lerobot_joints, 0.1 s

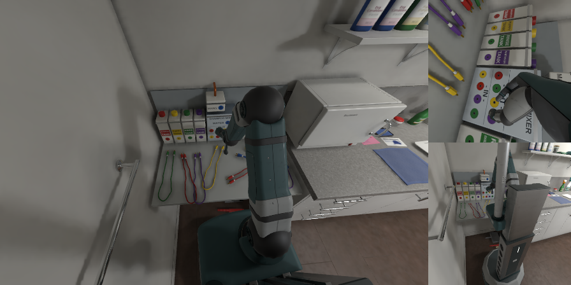R joints 0 34 122 -32 -56, 638 -19 993, 48 -50 -72, 75 66 4, 11, tips 15 29 123, 16 65 124, 6 44 74. Torso joints 712. Base. Head -10 49. Camera 17 160 1661, 64 -11 -76, -17 -99 0
{"j1.pos": 0.0, "j2.pos": 33.7, "j3.pos": 121.7, "j4.pos": -31.7, "j5.pos": -56.1, "grip.pos": 11, "thumb_x.pos": 15.4, "thumb_y.pos": 28.6, "thumb_z.pos": 123.4, "index_x.pos": 15.9, "index_y.pos": 64.6, "index_z.pos": 124.4, "middle_x.pos": 6.3, "middle_y.pos": 43.6, "middle_z.pos": 73.8, "t1.pos": 712.3, "forward.pos": 0.0, "left.pos": 0.0, "turn_left.pos": 0.0, "pan.pos": -9.7, "tilt.pos": 49.3}

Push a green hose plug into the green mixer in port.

{"j1.pos": -0.2, "j2.pos": 34.7, "j3.pos": 120.7, "j4.pos": -31.6, "j5.pos": -56.0, "grip.pos": 0, "thumb_x.pos": 16.4, "thumb_y.pos": 43.6, "thumb_z.pos": 119.4, "index_x.pos": 17.9, "index_y.pos": 50.6, "index_z.pos": 120.4, "middle_x.pos": 6.3, "middle_y.pos": 43.6, "middle_z.pos": 71.9, "t1.pos": 712.2, "forward.pos": 0.0, "left.pos": 0.0, "turn_left.pos": 0.0, "pan.pos": -9.8, "tilt.pos": 49.3}
